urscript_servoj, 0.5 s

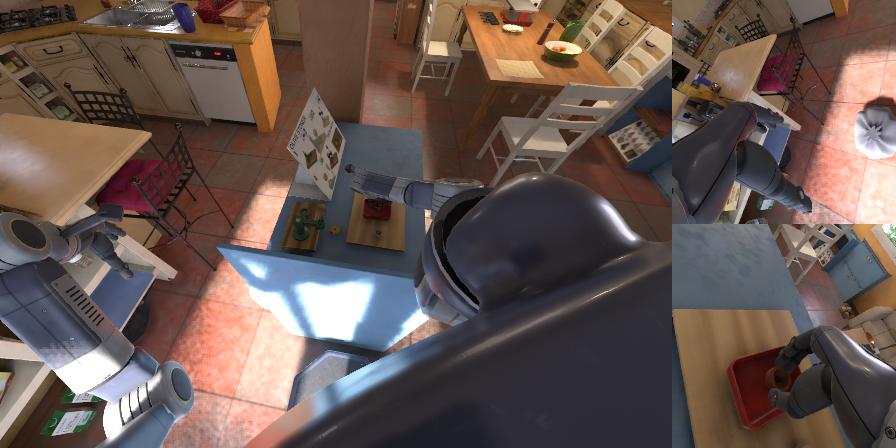R joints 56 57 -103 48 31 -68 111, 482 -525 921, 0 0 -100, -3 -100 0, 27, tips 15 25 124, 24 67 125, 6 67 125, -10 42 56, -22 42 51. L joints 0 37 -1 101 0 -101 1, 545 189 1209, 0 0 -100, -100 0 0, 96, tips 15 12 123, 21 -106 124, 4 -106 125, -13 -107 122, -28 -104 102. Torso joints 813. Base. Head -36 56. Camera 92 -43 1662, 46 -33 -83, -58 -81 0
servoj([0.9833, 1.0024, -1.8008, 0.8411, 0.5435, -1.1788, 1.9346]) # right
rq_move(183) # right
set_thumb([0.015, 0.025, 0.124]) # right
set_index([0.024, 0.067, 0.125]) # right
set_middle([0.006, 0.067, 0.125]) # right
set_ring([-0.010, 0.042, 0.056]) # right
set_little([-0.022, 0.042, 0.051]) # right
servoj([-0.0003, 0.6410, -0.0171, 1.7704, -0.0001, -1.7654, 0.0174]) # left
rq_move(0) # left
set_thumb([0.015, 0.012, 0.123]) # left
set_index([0.021, -0.106, 0.124]) # left
set_middle([0.004, -0.106, 0.125]) # left
set_ring([-0.013, -0.107, 0.122]) # left
set_little([-0.028, -0.104, 0.102]) # left
set_torso([0.813])
set_base([0.000, 0.000, 0.0000])
set_head([-0.6197, 0.9706])

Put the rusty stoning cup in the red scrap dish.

servoj([0.9479, 0.9637, -1.7945, 0.7604, 0.5223, -1.1232, 1.9466]) # right
rq_move(223) # right
set_thumb([0.015, 0.035, 0.122]) # right
set_index([0.023, 0.062, 0.124]) # right
set_middle([0.006, 0.064, 0.123]) # right
set_little([-0.021, 0.041, 0.051]) # right
set_base([0.000, 0.000, -0.0001])
set_head([-0.6184, 0.9700])
